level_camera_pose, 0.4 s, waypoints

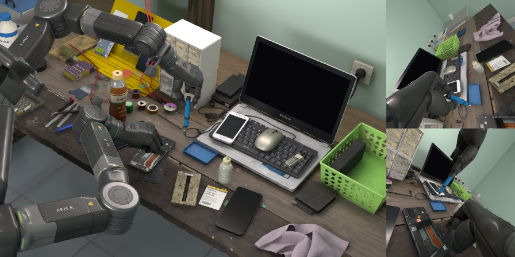R -29 1202 1370, 40 91 13, 90 -41 12, 0, tips 21 44 80, 17 48 125, 6 44 75, -10 40 66, -22 39 60. L 64 1090 1454, 6 100 7, -99 6 12, 3, tips 16 -34 124, 16 -58 126, 7 -45 62, -10 -43 56, -22 -42 51. Camera 1264, 4 63 77, 100 -7 0
R493800592540591513590459512000t500500500i500500500m500500500r500500500l500500500 L516773614506600507401506512003t500500500i500500500m500500500r500500500l500500500

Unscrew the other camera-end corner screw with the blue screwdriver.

R494800592540591513590458512000 L518772613508600505404506528000t502487496i502514495m500501501
